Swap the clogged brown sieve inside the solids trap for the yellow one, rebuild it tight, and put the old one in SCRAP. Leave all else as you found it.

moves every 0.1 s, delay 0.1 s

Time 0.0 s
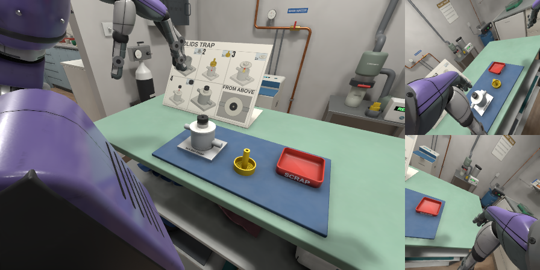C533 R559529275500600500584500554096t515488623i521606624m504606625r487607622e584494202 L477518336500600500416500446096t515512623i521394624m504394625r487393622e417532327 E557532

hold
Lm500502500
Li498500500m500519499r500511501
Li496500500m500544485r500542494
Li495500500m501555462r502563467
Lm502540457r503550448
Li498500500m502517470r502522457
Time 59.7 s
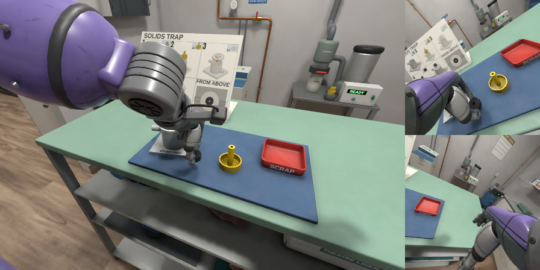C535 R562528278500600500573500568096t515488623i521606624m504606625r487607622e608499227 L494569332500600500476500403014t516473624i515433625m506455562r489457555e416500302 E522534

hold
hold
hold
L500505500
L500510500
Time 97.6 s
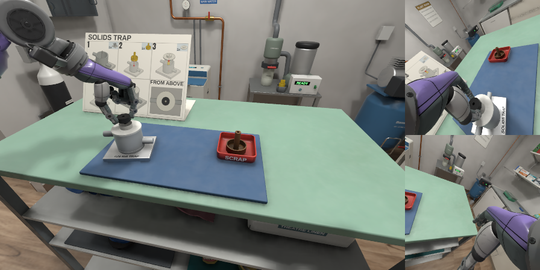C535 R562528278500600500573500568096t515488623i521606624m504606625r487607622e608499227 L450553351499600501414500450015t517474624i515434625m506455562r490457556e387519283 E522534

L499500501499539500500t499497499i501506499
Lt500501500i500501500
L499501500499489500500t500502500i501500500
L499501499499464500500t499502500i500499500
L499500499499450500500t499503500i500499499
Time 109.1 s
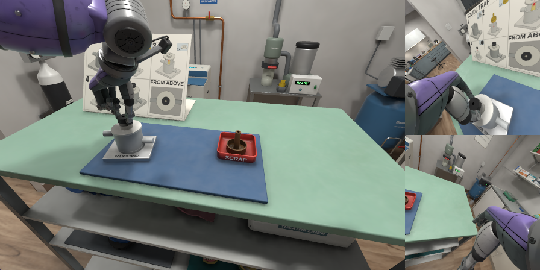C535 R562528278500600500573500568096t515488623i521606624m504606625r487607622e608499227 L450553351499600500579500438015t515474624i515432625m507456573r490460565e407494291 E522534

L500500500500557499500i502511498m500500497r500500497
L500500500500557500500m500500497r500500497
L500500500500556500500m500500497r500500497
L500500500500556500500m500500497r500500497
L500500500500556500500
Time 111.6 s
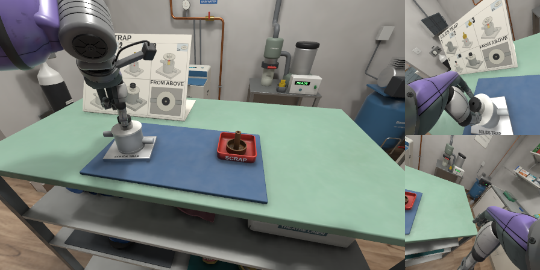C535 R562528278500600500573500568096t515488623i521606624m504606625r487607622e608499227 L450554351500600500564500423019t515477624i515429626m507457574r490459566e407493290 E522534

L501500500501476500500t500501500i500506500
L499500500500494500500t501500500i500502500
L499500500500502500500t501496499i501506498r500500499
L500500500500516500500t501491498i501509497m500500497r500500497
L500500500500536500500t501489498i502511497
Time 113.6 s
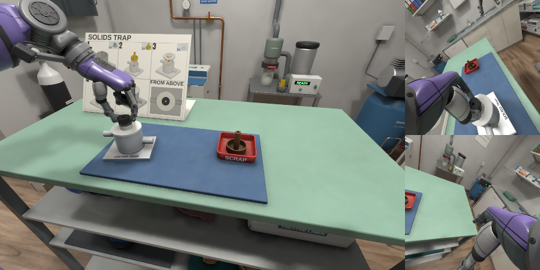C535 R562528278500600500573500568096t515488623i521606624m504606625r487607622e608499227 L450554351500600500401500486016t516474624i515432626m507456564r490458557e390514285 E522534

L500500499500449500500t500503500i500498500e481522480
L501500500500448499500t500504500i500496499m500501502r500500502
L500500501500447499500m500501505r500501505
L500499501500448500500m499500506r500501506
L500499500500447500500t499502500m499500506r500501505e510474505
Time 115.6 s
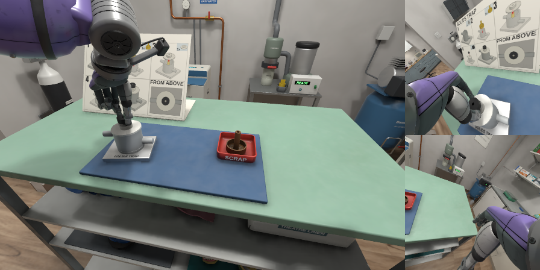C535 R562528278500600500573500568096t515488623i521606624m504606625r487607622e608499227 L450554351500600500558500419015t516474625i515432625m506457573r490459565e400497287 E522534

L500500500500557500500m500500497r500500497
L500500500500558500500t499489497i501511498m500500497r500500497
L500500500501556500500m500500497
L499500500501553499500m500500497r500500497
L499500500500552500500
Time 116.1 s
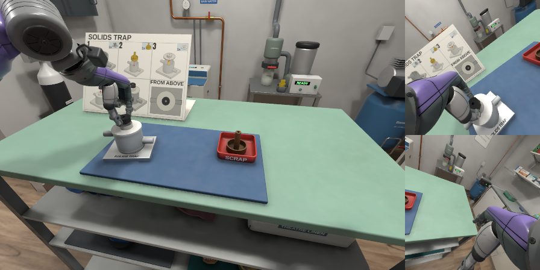C535 R562528278500600500573500568096t515488623i521606624m504606625r487607622e608499227 L450554351499600500461500408013t516473624i515432625m506457569r490459560e385520279 E522534

L500500500500552500500i502512497m500500497r500499497
L500500501500553500500e511489514
L499500501500554500500m500500497
L500500500500546500500t500494499i501507499m500500499
L501500500500526500500t500499500i500501500m500500501r500500501
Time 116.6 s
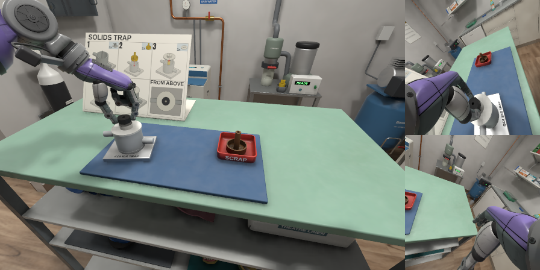C535 R562528278500600500573500568096t515488623i521606624m504606625r487607622e608499227 L450554351500600500402500479013t516472624i515432625m506457564r490458557e391514287 E522534

L500500500500499500500t500501500i500499500m500500502
L499500500500471501500t500501500i500498500
L499500499500453501500t500502500i500498500e480522480
L501500499500447500500t500503500i500498500
L501500500501447499500t499505500i500496500m500500503r500501503
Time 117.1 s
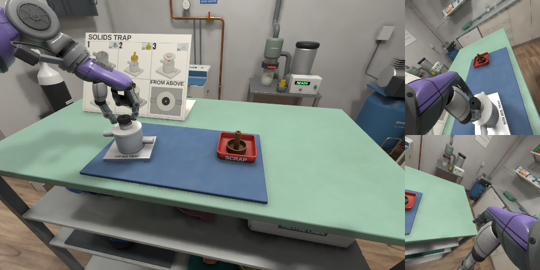C535 R562528278500600500573500568096t515488623i521606624m504606625r487607622e608499227 L450554351499600500415499447017t516475625i515429626m506457566r490458558e386521281 E522534

L501500500500448500500i500496500m500500505r500501505
L500500500500445500500i500498500m500500506r500501506
L500499501500445500500i500501500m500500505
L500499501501443500500r500500503
L500500500500443500500e533451518
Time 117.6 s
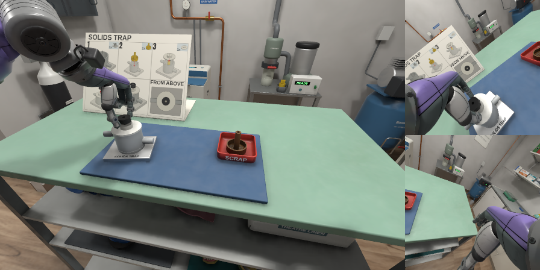C535 R562528278500600500573500568096t515488623i521606624m504606625r487607622e608499227 L450554351500600499496499400023t515479625i515426626m507457573r490460564e390510282 E522534

L501500500500442500500t500496500i500504500
L501500501500442500500t500495500i500506500
L501499501501447500500t500495500i500506500
L501500500501465500500t500495500i500506500
L500500500t500495500i500502500
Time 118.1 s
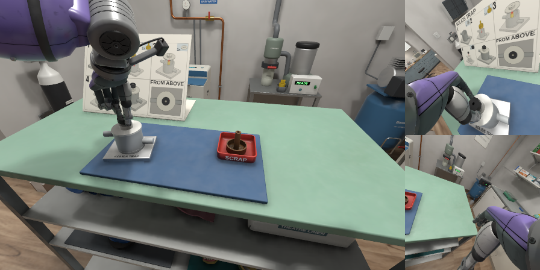C535 R562528278500600500573500568096t515488623i521606624m504606625r487607622e608499227 L450554351500600500581500442016t515475625i515431626m507457574r490460566e411491293 E522534

L499500500500499500500t500500499i500503499
L499500500500507500500t501496499i501508498
L500500500500526500500t501491497i502511497m500500497r500500497
L500500499500545500500t501487497i502513497
L500500499500555500500t500488497m500500497r500500497
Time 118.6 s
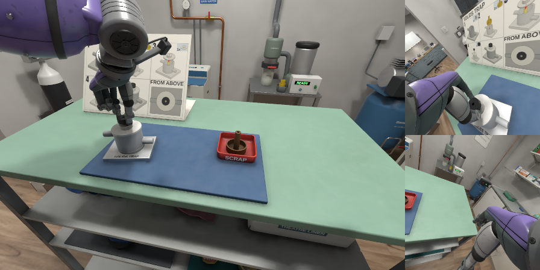C535 R562528278500600500573500568096t515488623i521606624m504606625r487607622e608499227 L450554351500600500569500427014t516473624i515433625m507457572r490460564e403496289 E522534

L500500500500557500500m500500497r500500497
L500500500500556500500m500500497
L500500499500555500500m500500497r500500497
L500500499500555500500
L500500500500555500500m500500497r500499497
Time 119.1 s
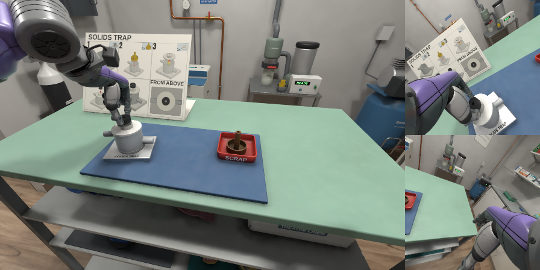C535 R562528278500600500573500568096t515488623i521606624m504606625r487607622e608499227 L450554351499600500474500403013t516472624i515433626m507457567r490459560e385519280 E522534

L500500500499553499500
L500500500499554500500
L500500500500553500500m500499498r500499498e513485515
L500500499500554500500t500491498i501512497
L500500499500539499500t500496499i501505499m500500499r500499500
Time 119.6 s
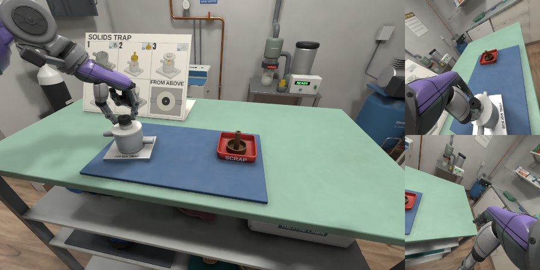C535 R562528278500600500573500568096t515488623i521606624m504606625r487607622e608499227 L450554351500600500406500467013t515473624i515433626m507456564r490458556e390515285 E522534

L501500500500518500500t500501500i501500500m500501501r500501501
L500500499500489500500i500499500
L499500499500464501500t500501500i500498500
L499500499500450500500t500502500i500497500
L500499500501448500500t500504500i500497500
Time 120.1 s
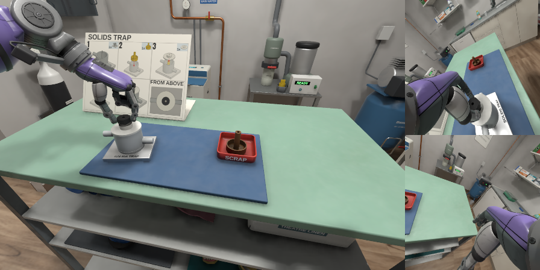C535 R562528278500600500573500568096t515488623i521606624m504606625r487607622e608499227 L450554350499600499409499460016t515474624i515430626m507457565r490459557e387518282 E522534

L501500501501447500500t500504500i500496499m500500505r500501504
L501499501500446500500t500503500m500500506r500501506
L501499500500445499500t500502500i500499500m500500506r500501506e507482504
L500500500501443500500m499500505r500500505
L500500501501443500500
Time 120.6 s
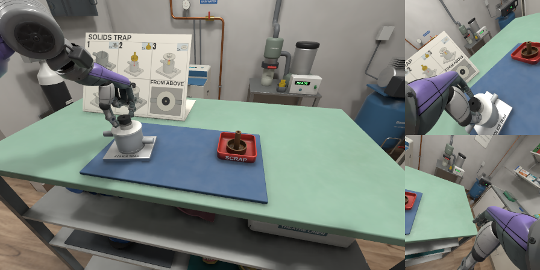C535 R562528278500600500573500568096t515488623i521606624m504606625r487607622e608499227 L450554350500600499483499401023t515479624i515426625m507457571r490460563e388513281 E522534

L500499501500443500500i500501500m500499502
L501500500500443500500t500496501i500505500r500500501
L501500500500443500500i500506500
L501500501501451500500t500495500i500506500
L501500501501472500500t500494500i500506500
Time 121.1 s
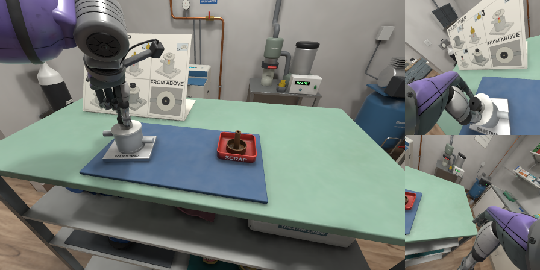C535 R562528278500600500573500568096t515488623i521606624m504606625r487607622e608499227 L450554351500600500575500434018t515476625i515430626m507456574r490460566e411490292 E522534

L500500500t500494500i500502500
Lt500499499i500503499
Lt501495498i501507498r500500499
L499500500500509500500t500491497i501512497m500500497r500500497
L499500500500530500500t501488497i502514497
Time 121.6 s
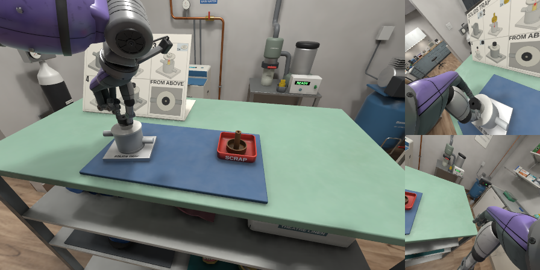C535 R562528278500600500573500568096t515488623i521606624m504606625r487607622e608499227 L450554351500600500583500445014t515473624i515433626m507456574r490460565e411490292 E522534

L499500499500548500500t500488497i502513497m500500497r500500497e454529481
L500500499500555500500m500500497r500500497
L500500500500557500500m500500497r500500497
L500500500500556500500m500500497r500500497
L500500499500557500500
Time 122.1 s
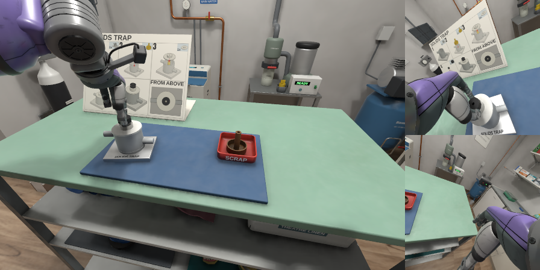C535 R562528278500600500573500568096t515488623i521606624m504606625r487607622e608499227 L450554351499600500511500401013t516473624i515433626m507456569r490460560e389511282 E522534

L500500499499556499500m500500497r500499497
L500500500499554499500
L500500500500553499500m500500497
L500500500500553500500m500499497r499499499
L500500500500553500500
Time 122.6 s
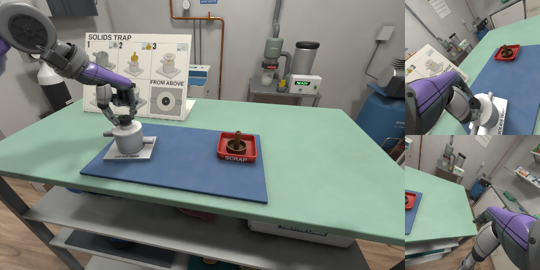C535 R562528278500600500573500568096t515488623i521606624m504606625r487607622e608499227 L450554351500600500422500437013t515472624i515433626m507456564r490459557e386519281 E522534

L500500500500552500500t500492498i502511497r500499499
L500499500500535499500t500497499i501504499m500500501r501500500
L500499500500513499500t500501500i500499500m500501501r501501501
L500500499500483500500m500501501
L499500499500460501500t500501500i500498500e480519480
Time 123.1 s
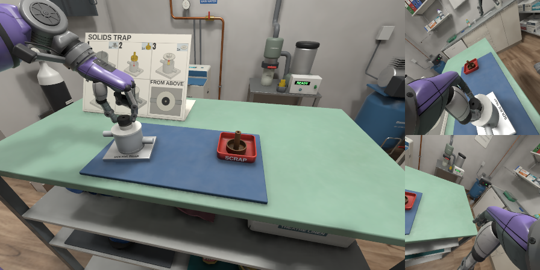C535 R562528278500600500573500568096t515488623i521606624m504606625r487607622e608499227 L450554351500600499401500488016t516474624i515432626m507456564r490459557e391514286 E522534

L500500499501450500500t500502500i500498500
L500500500501447500500t500505500i500495500m500500501r500500501
L501499501500447500500m500501505r500501504
L501499501500448500500m500501507r500501506
L501500500500447500500i500500499m499500506r500501506
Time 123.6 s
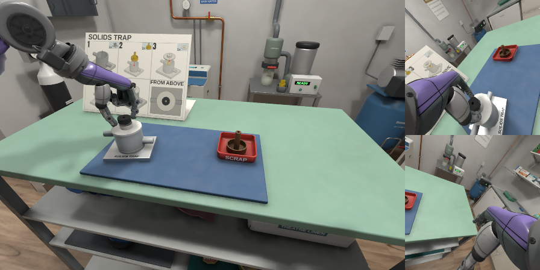C535 R562528278500600500573500568096t515488623i521606624m504606625r487607622e608499227 L450554351499600499449499414022t515478624i515426626m507457567r491460560e385519279 E522534

L500500500500446500500t500501500m499499505r499500504e517462509
L500500501501444500500i500501500r499500503
L500500501501442500500m500500502
L501500501501442500500t500495500i500504500r500500501
L501499501500443499500i500505500m500500501
